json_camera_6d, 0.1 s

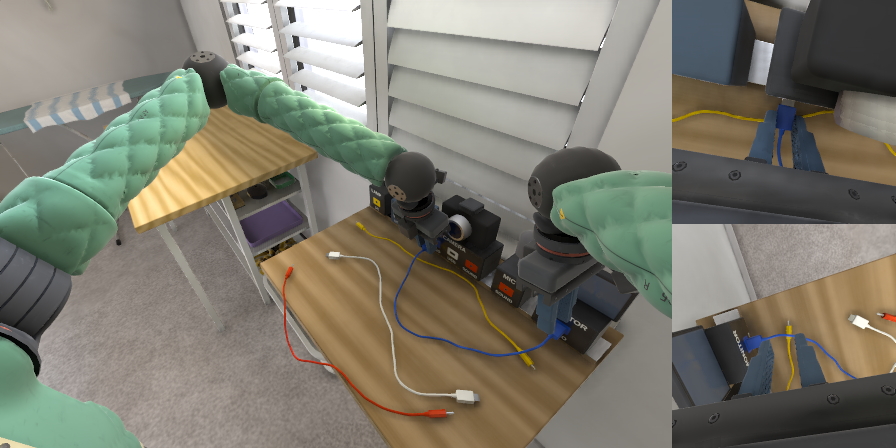R 314 135 475, 21 85 48, -86 39 -32, 25. L 200 45 730, 34 61 72, 56 48 -68, 18. Camera 575, -12 -76 -64
{"right": {"position": [0.314, 0.135, 0.475], "rotation": [0.457, 0.344, -0.820, -0.864, 0.392, -0.317], "gripper": 0.025}, "left": {"position": [0.200, 0.045, 0.730], "rotation": [0.758, -0.627, 0.178, 0.557, 0.482, -0.676], "gripper": 0.018}}

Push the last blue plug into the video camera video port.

{"right": {"position": [0.313, 0.134, 0.475], "rotation": [0.457, 0.344, -0.820, -0.864, 0.392, -0.317], "gripper": 0.025}, "left": {"position": [0.205, 0.042, 0.731], "rotation": [0.758, -0.628, 0.177, 0.557, 0.482, -0.676], "gripper": 0.000}}
